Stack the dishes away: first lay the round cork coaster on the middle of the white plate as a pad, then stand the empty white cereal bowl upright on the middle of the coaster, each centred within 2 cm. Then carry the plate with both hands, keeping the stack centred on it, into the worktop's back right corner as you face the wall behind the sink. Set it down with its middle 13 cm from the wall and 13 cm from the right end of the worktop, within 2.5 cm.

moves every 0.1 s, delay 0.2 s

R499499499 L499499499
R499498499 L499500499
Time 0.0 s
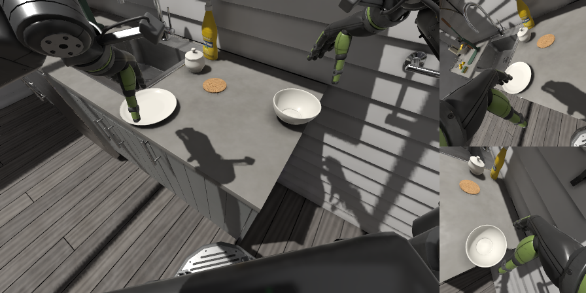C553 R570564361500600500481500598096t515488623i521606624m504606625r487607622l472604602e621553288 L455566331501600501518500402096t515512623i521394624m504394625r487393622l472396602e391541279

Re499503502 L499503498e500504500
Re498505503 L499506498e500508500
Re497508505 L499509499e500511500
Re496510506 L499511499e500513500
Re495511507 L500515499e501516501
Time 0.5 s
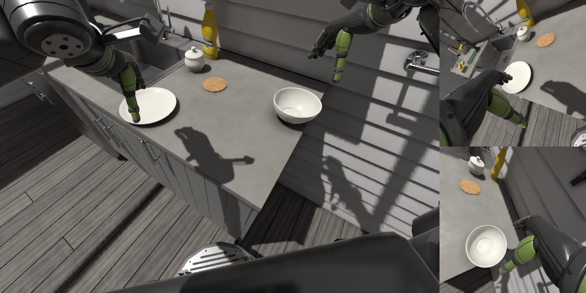C553 R570562361500600500481500598096t515488623i521606624m504606625r487607622l472604602e620552289 L455566331500600500518500402096t515512623i521394624m504394625r487393622l472396602e391542279

Re494512508 L500517499e500518500
Re493513509 L499518499e500520500
Re493513509 L499518498e500520500
Re493512509 L499519498e500520500
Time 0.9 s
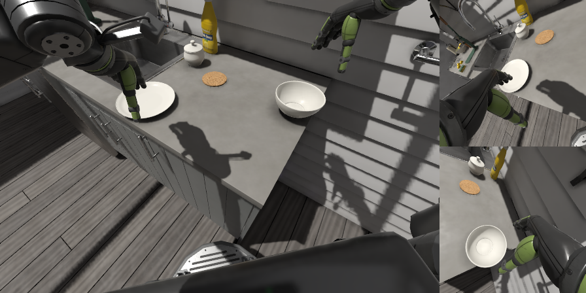C553 R570555361500600500481500598096t515488623i521606624m504606625r487607622l472604602e618550292 L455566331500600500518500402096t515512623i521394624m504394625r487393622l472396602e391542279

Re493512508 L499519499e500520500
Re493511508 L499518499e500520500
Re493510507 L499516499e500518500
Re494508506 L499514499e500516500
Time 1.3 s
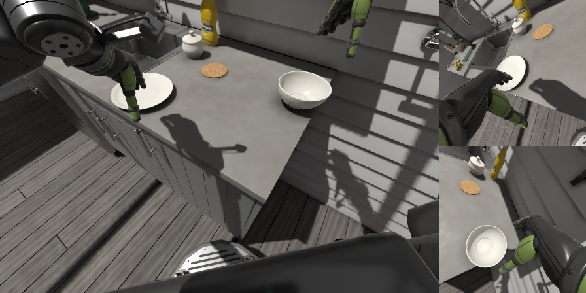C553 R570546361500600500481500598096t515488623i521606624m504606625r487607622l472604602e615547295 L455566331500600500518500402096t515512623i521394624m504394625r487393622l472396602e391542279

Re495507505 L499512499e500513500
R499499499 L500509499e499510500
L500506499e499507500
L499503499
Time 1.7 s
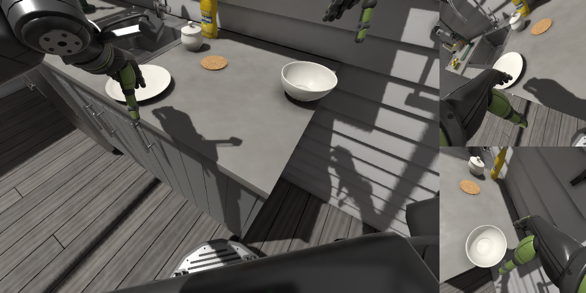C553 R570539361500600500481500598096t515488623i521606624m504606625r487607622l472604602e613543297 L455566331500600500518500402096t515512623i521394624m504394625r487393622l472396602e391541279

hold
hold
hold
hold
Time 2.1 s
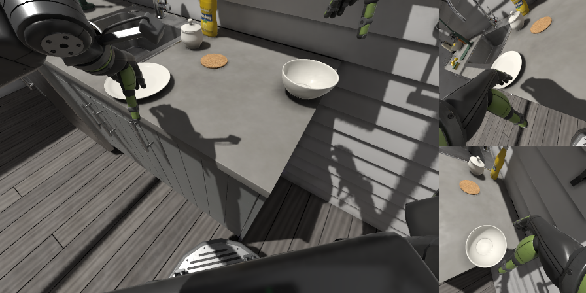C553 R570538361500600500481500598096t515488623i521606624m504606625r487607622l472604602e613543298 L455566331500600501518500402096t515512623i521394624m504394625r487393622l472396602e391541279

Lr500504501
Li501500500m501500500r500524499l501512505
Li502500500m502500500r501558481l505543504
Lr502560455l507563481
Li502500500r502540450l505551457
Lr502512466l503524457
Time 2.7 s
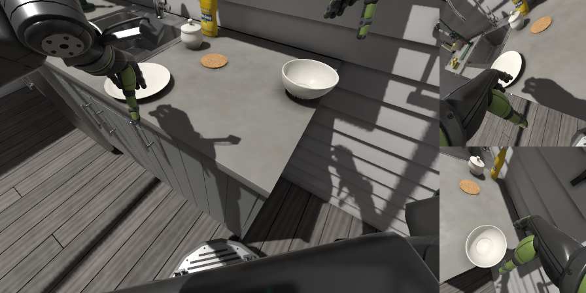C553 R570538361500600500481500598096t515488623i521606624m504606625r487607622l472604602e613543298 L455566331500600500518500402096t515512623i523395624m506394625r488448604l476438606e391541279

hold
Ll501499491
Lr500500498
L499499500501500499500r500500498l500499497
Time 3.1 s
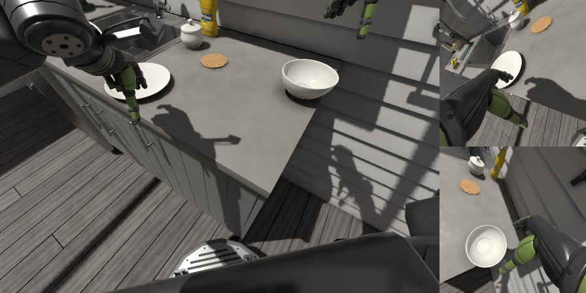C553 R570538361500600500481500598096t515488623i521606624m504606625r487607622l472604602e613543298 L455566331500600500518500402096t515512623i524395624m506394625r490460570l479462563e391541279

L499499503502500498500r500500498
L498499506504500496500r500500498
L497498510507500494500r500500498
L495496513509499492500e491504490
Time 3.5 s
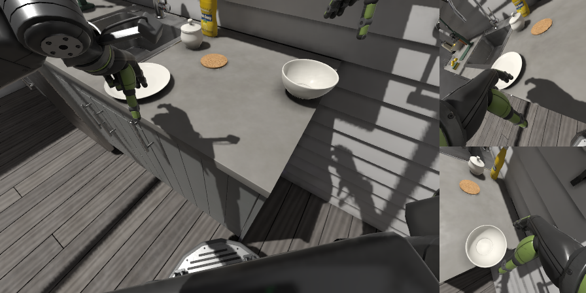C553 R570538361500600500481500598096t515488623i521606624m504606625r487607622l472604602e613543297 L455566333504600504518503402096t515512623i524395624m506394625r490460568l479461560e390543278

L494495516510499490500e488505487
L492493518512500490500e486509485
L489491520515500489500e486511483
L487488520516501489500e485509480
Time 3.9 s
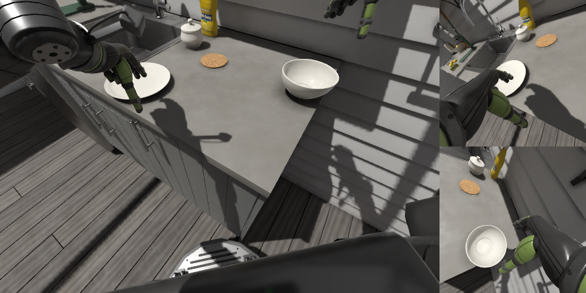C553 R570538361500600500481500598096t515488623i521606624m504606625r487607622l472604602e613543298 L453564341517597519520515403096t515512623i524395624m506394625r490460567l479461560e385545273

L484486519518502489500e484510477
L482483516519502490500e484512476
L480482512520503491500e484510473
L479482508520504493500e484508470
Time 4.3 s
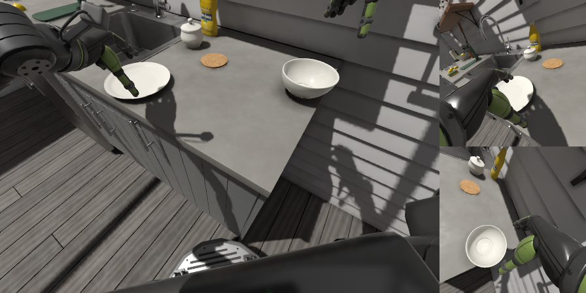C553 R570538361500600500481500598096t515488623i521606624m504606625r487607622l472604602e613543298 L447557351532585542522537410096t515512623i524395624m506394625r490460567l479461560e378550263

Re499501501 L478481503521505495500e486508469
L479481497521507497500e488508468
L480483491520509499500e488507465
L483486485519510501500e490505465
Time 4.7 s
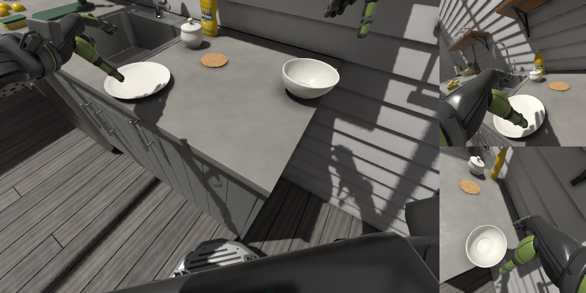C553 R570538361500600500481500598096t515488623i521606624m504606625r487607622l472604602e613543298 L438549353542566563519561423096t515512623i524395624m506394625r490460567l479461560e372553250

L486490479518511503500e493503466
L489494474516513505500
L491498470513514507500
L494503467510514508500
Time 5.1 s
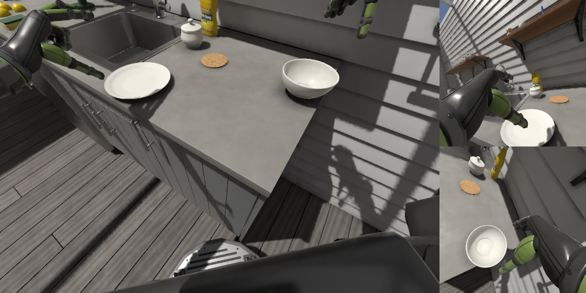C553 R570538361500600500481500598096t515488623i521606624m504606625r487607622l472604602e613543298 L432544345550550570504580440096t515512623i524395624m506394625r490460567l479461560e369555234

L497507465508515509500
L498511464506515509500
L499514464504515509500
L500516464502514510500
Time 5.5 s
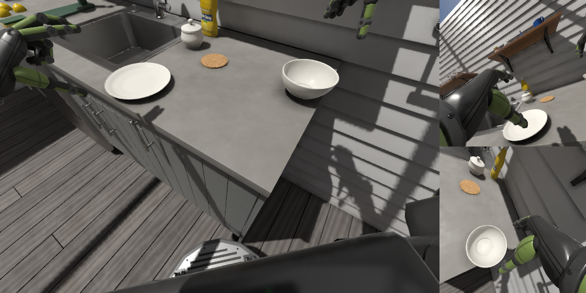C553 R570538361500600500481500598096t515488623i521606624m504606625r487607622l472604602e613543298 L430547331558549565481586453096t515512623i524395624m506394625r490460567l479461560e368552220

L500517466500513509500
L499517468499512508500
Re499500500 L499515472498511508500e503493484
L499512476498509507500e504493487
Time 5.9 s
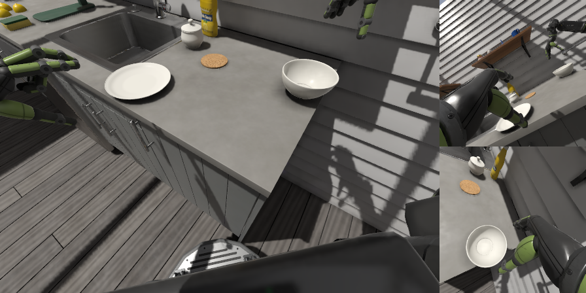C553 R570538361500600500481500598096t515488623i521606624m504606625r487607622l472604602e613543298 L430555315562556555460583460096t515512623i524395624m506394625r490460567l479461560e369550210

L499510480498507505500e503495490
L499508485498506504500e502496493
L499505490
L500502496499502501500
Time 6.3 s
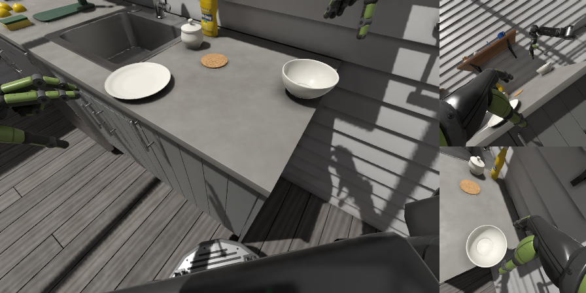C553 R570538361500600500481500598096t515488623i521606624m504606625r487607622l472604602e612543298 L429560306562563546449577463096t515512623i524395624m506394625r490460567l479461560e370548205

hold
L500499500
hold
hold
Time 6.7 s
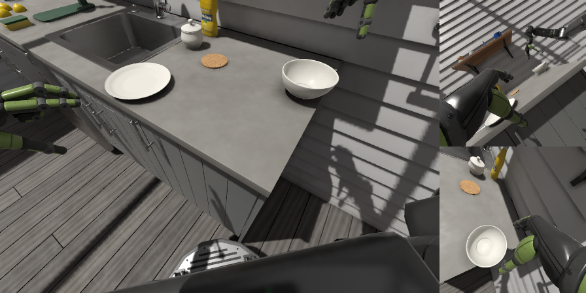C553 R570538361500600500481500598096t515488623i521606624m504606625r487607622l472604602e613543298 L429561305563564544447577463096t515512623i524395624m506394625r490460567l479461560e370547205

hold
hold
L500498499
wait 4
Ri501500500r500492501l500499501
Ri502500500m501500500r500462496l502480507
Rm502500500r502437471l505448498
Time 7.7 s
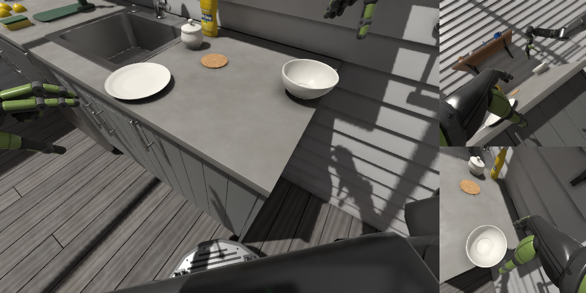C553 R570538361500600500481500598096t515488623i521606624m504606625r487605622l472604602e613543298 L429561305563564544447577463096t515512623i524395624m506394625r490460567l479461560e370547205

Ri502500500m502500500r502445450l507437472
Rr502472451l505457452
Rr501495471l503484462
Rl500501482
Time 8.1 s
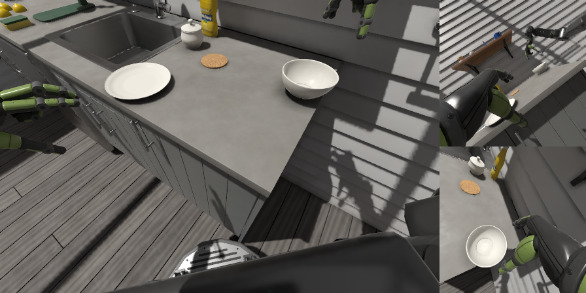C553 R570538361500600500481500598096t515488623i524605624m506606625r489540577l479539580e613543298 L429561305563564544447577463096t515512623i524395624m506394625r490460567l479461560e370547205

Rl500501495
Rr500500499l500501497
R497500500500500502500r500500499
R492502502499500504500
R485503504498500507500e497500503
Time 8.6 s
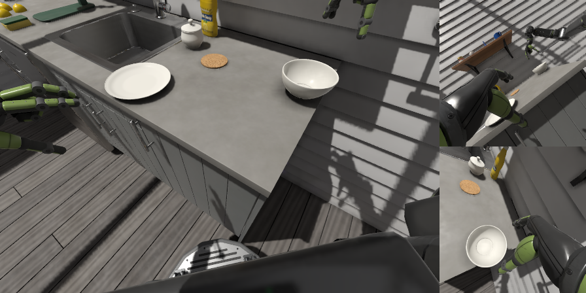C553 R570538361500600500481500598096t515488623i524605624m506606625r490540567l478539561e613543298 L429561305563564544447577463096t515512623i524395624m506394625r490460567l479461560e370547205

R479504506497501510500e496499504
R474505507495501512500e494500506
R467506507494501515500e492502508
R461507508492502518500e490503510
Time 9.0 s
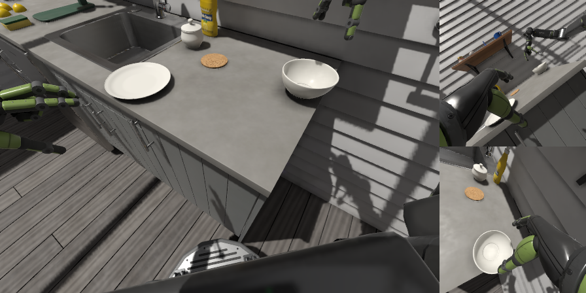C553 R562540363488599496482502598096t515488623i524605624m506606625r490540566l478539560e610543300 L429561305563564544447577463096t515512623i524395624m506394625r490460567l479461560e370547205

R457506508490504521500e490504509
R452505508487505524500e488505510
R449504507484506526500e485504513
R446502507481507528500e484506513
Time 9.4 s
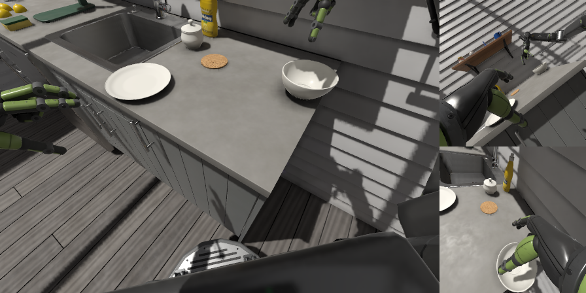C553 R543543366460590483484511598096t515488623i524605624m506606625r490540566l478539560e605544305 L429561305563564544447577463096t515512623i524395624m506394625r490460567l479461560e371547205

R445500507477509529500e483505513
R445498508473511530500e481508513
R446494510469513532500e480509513
R448493513464514532500e478510513 L501499499
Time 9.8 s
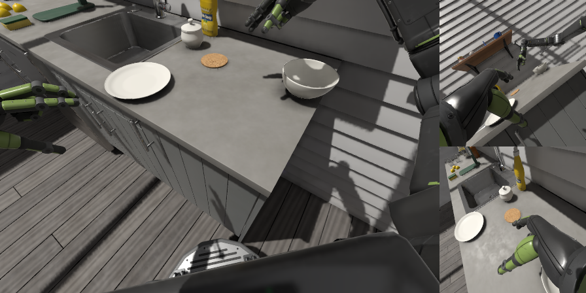C553 R517542368425557466486536592096t515488623i524605624m506606625r490540566l478539560e598547311 L429561305563564544447577463096t515512623i524395624m506394625r490460567l479461560e371548204

R452487515461514533500e478508512 Le500497501
R456486519457515534500e479510511
R462485523452515534500e478510510
R469483526448514535500e479510508
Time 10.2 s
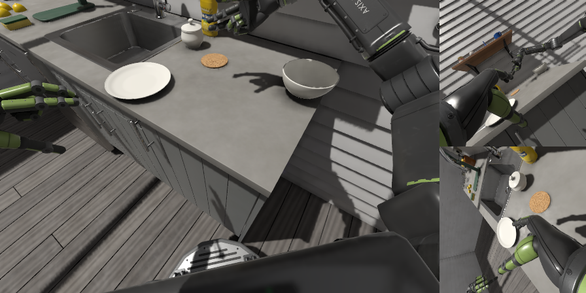C553 R494536375405494470475573564096t515488623i524605624m506606625r490540566l478539560e588551316 L429561305563564544448577463096t515512623i524395624m506394625r490460567l479461560e371547204

R478482529446512536500e480509507
R486482530444510537500e481510506
R493483530443508538500e484510504
R499485528444505539500e486510503
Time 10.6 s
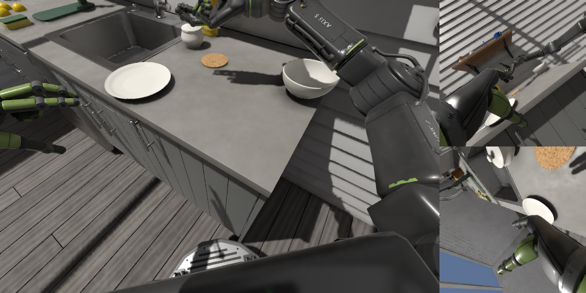C553 R482526389422439517440579506096t515488623i524605624m506606625r490540566l478539560e578555320 L429561305563564544448577463096t515512623i524395624m506394625r490460567l479461560e371547204

R504489526445502539500e489507502
R506494524445500539500
R506500522445498538500
R504508519446497537500
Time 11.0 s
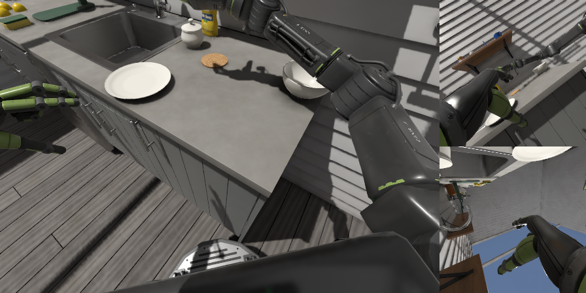C553 R482521404460447575408518464096t515488623i524605624m506606625r490540566l478539560e573558321 L429561305563564544448577463096t515512623i524395624m506394625r490460567l479461560e371547204

R501516518446498536500
R498524517445500533500
R496532515446502528500
R495537511449506522500
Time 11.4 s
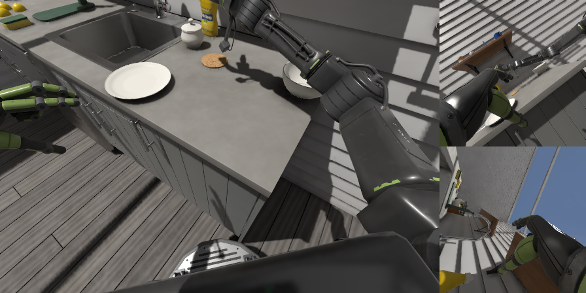C553 R483529414472505596421442480096t515488623i524605624m506606625r490540566l478539560e568559322 L429561305563564544448577463096t515512623i524395624m506394625r490460567l479461560e371547204

R497539508454509515500
R500537504459511509500
R505534501464512503500e483485502
R509528498469513500500e483482501
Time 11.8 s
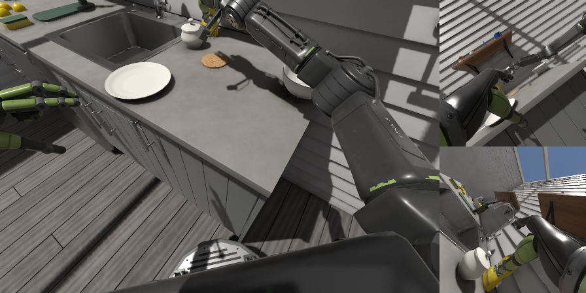C553 R481548418470563572443428539096t515488623i524605624m506606625r490540566l478539560e561554323 L429561305563564544448577463096t515512623i524395624m506394625r490460567l479461560e371547204

R513524496473514497500e484481500
R514519493477514496500e485481500
R516513491479513496500e486483499
R516510490481512496500e486485498
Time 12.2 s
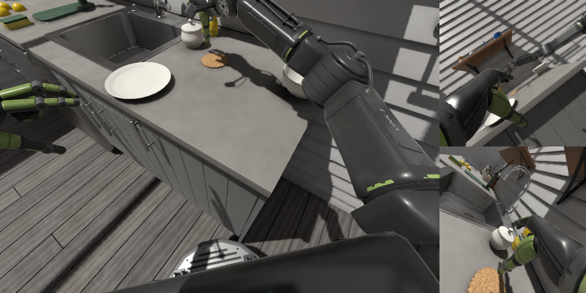C553 R485562416483589541455456577096t515488623i524605624m506606625r490540566l478539560e555547323 L429561305563564544448577463096t515512623i524395624m506394625r490460567l479461560e371547204

R515506489484512496500e487486498
R515503489487511496500e489488499
R513501489488509496500e489488497
R511500490490508497500e491489497
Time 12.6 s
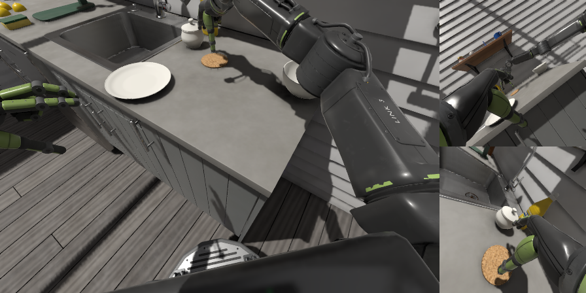C553 R492567411494598518469481593096t515488623i524605624m506606625r490540566l478539560e550541322 L429561305563564544448577463096t515512623i524395624m506394625r490460567l479461560e371547204

R509498490492507498500
R508498492494505498500
R506498494496504499500
R504499496497502500500
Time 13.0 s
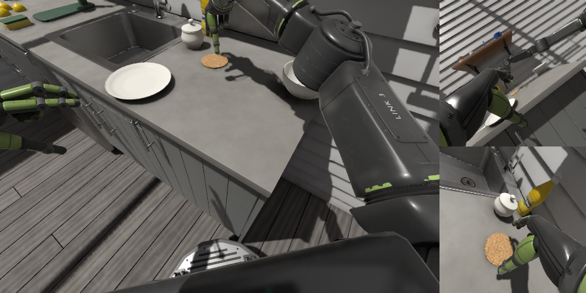C553 R496568407499600504479496598096t515488623i524605624m506606625r490540566l478539560e548537322 L429561305563564544448577463096t515512623i524395624m506394625r490460567l479461560e371547204

hold
hold
hold
hold
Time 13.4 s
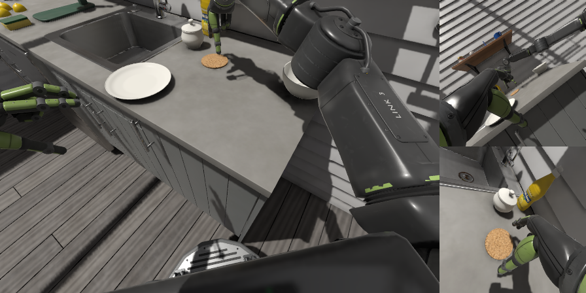C553 R497568405500600500482499598096t515488623i524605624m506606625r490540566l478539560e547537321 L429561305563564544448577463096t515512623i524395624m506394625r490460567l479461560e371547204

hold
R502498498
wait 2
R502498499
hold
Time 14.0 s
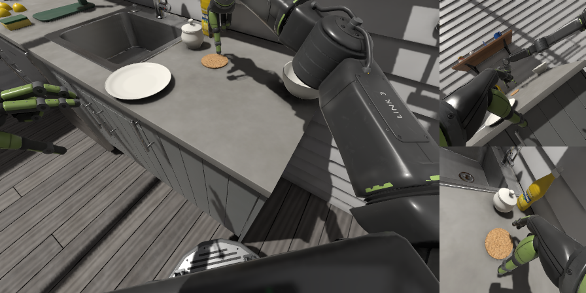C553 R498567405500600500482499598096t515488623i524605624m506606625r490540566l478539560e548537321 L429561305563564544448577463096t515512623i524395624m506394625r490460567l479461560e371547204

R501499499 Lt500497501i500504501m500504500
R501502500 Lt500488501i500515501m500512500
R500507502 Lm500512500
R499514504501500499500 Lt500487500i500511500m500512500
R498520505 Lt500489500i500511500m500512500
R498522505 Lt500487500i500512500m500512500
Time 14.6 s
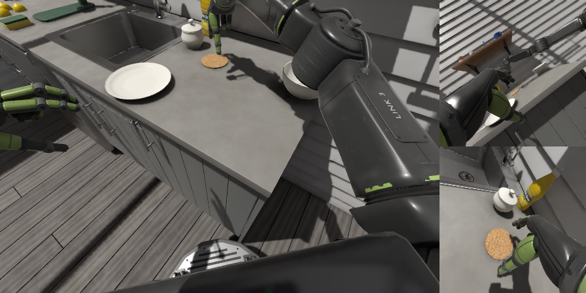C553 R497570406500600501482499598096t515488623i524605624m506606625r490540566l478539560e547539322 L429561305563564544448577463079t515501624i524409626m506405625r490460567l479461560e371547204

R499521504 Lt500486500i500511500m500512500
R500516503 Lt500488500i500505500m500512500
R501513501 Lt500497500i500505500m500505500
R501509499 Lt500498500i500504500m500505500
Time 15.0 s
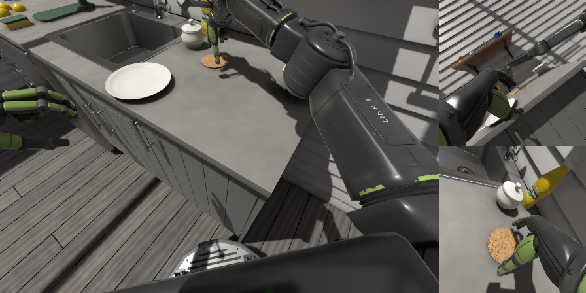C553 R496579408500600501482499598096t515488623i524605624m506606625r490540566l478539560e545543322 L429561305563564544448577463051t515486624i524422626m506419625r490460567l479461560e371547204

R501507499 Li500502500m500501500
R501505499 Lt501485498i499507499m500508498r500499498l500500498
R501504499 Lt500498500i500502500m500502500r500499499l501500500
Li500499500m500499500
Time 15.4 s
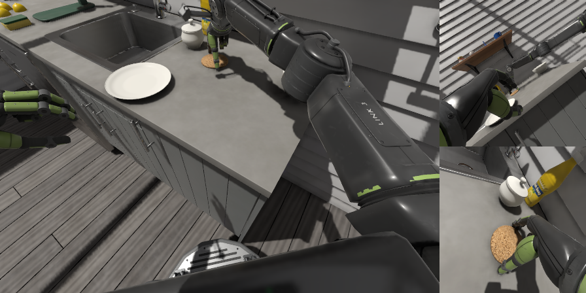C553 R496583409500600502482498598096t515488623i524605624m506606625r490540566l478539560e545545322 L429561305563564544448577463042t515483624i524425626m506425625r490460567l479461560e371547204

Lt499505501i500497500r500500501l500500501
hold
hold
Rm501500501
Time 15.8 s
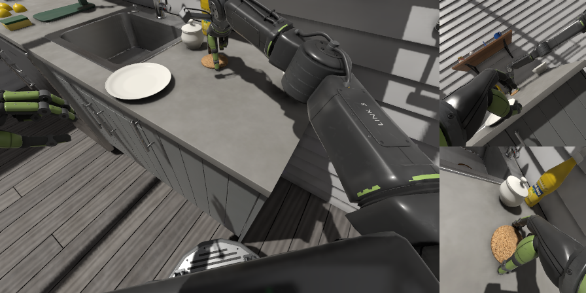C553 R496583409500600503482497598096t515487623i524605624m506606625r490540566l478539560e545546323 L429561305563564544448577463039t515480625i523426625m506426625r490460566l478461560e371547205

hold
L502499500
hold
Rm501501500
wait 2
R502502499t500505501i500492501m501495500
R502501499m500495500
R501501499i500493500
Rt500504501i500501500m500494500
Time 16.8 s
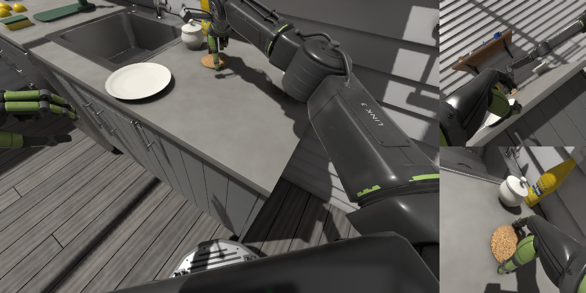C553 R496583409500600502482498598096t515489623i524600625m507605625r490540566l478539560e546546322 L429561305563564544448577463039t515480625i523426625m506426625r490460566l478461560e371547205

R500501496m500493501
R499501493i500500501
R498501490m500493501e510498500
R496501486t501504501i500497501m500498501l500500499
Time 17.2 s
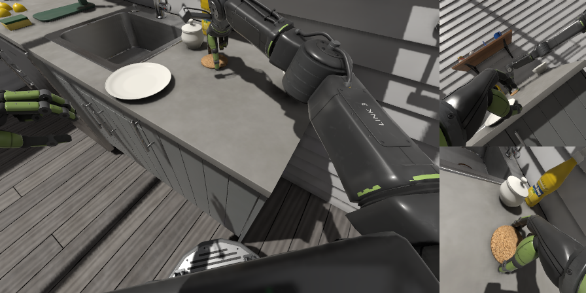C553 R496583408500600502482498598096t514491624i524602625m506602625r490540566l478539560e547546323 L429561305563564544448577463039t515480625i523426625m506425625r490460566l478461560e371547205

R493501481499501500500t501506502m500497501r500500498l501500498
R490502476r500500497l501500497
R489502471t500505501
R487502468499501500500i499496501r500501498l500500498
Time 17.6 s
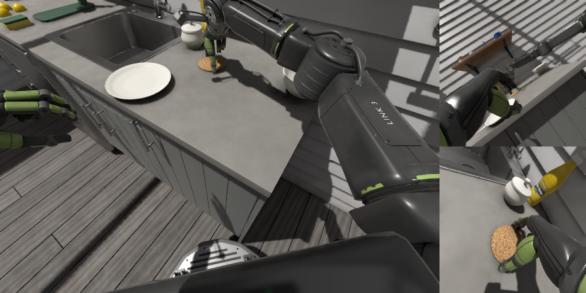C553 R492583401500600502483498598094t514492624i524602625m506602625r490540565l479539559e553545323 L429561305563564544448577463039t515480625i523426625m506425625r490460566l478461560e371547205

R486502465
R485502463499501500500
R485502463499501500500e503497500
R485502464499502500500e499497500
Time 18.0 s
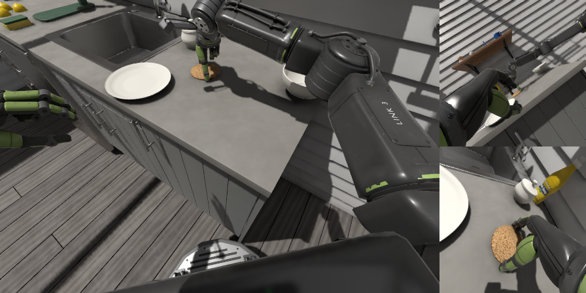C553 R486583387500600503484498599094t513492624i524602625m506602625r490541563l479539557e557545323 L429561305563564544448577463039t515480625i523426625m506425625r490460566l478461560e371547205

R485502463t503504501r500500499e497496500
R484502463499501500500
R485502463499501500500
R485503462499501500500
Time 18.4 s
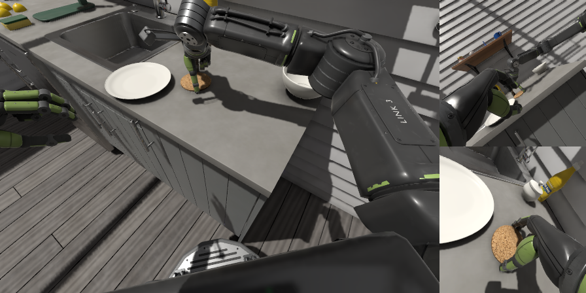C553 R480583372500600502486498599094t514492624i524602625m506602625r490541562l479539557e557543323 L429561305563564544448577463039t515480625i523426625m506425625r490460566l478461560e371547205

R484503463499501500500
R484503462499501500500
R484503462499502500500
R484503462e483497499
